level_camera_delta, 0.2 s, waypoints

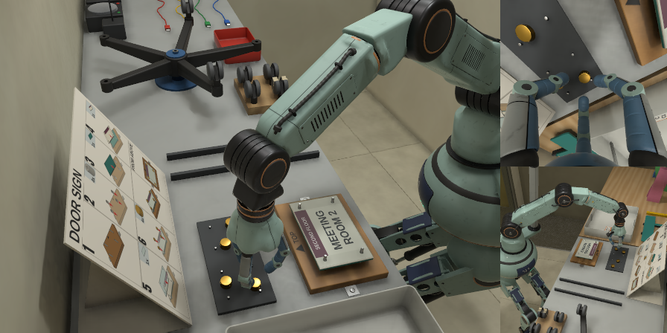R 15 663 515, 0 100 1, 65 0 -76, 40, tips 0 -33 147, 22 13 147, -22 13 147. Base. Camera 724, 1 64 77, 100 -1 0

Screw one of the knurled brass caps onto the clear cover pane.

R500500500500500500493t500502500i496498499m503498499 B500500500
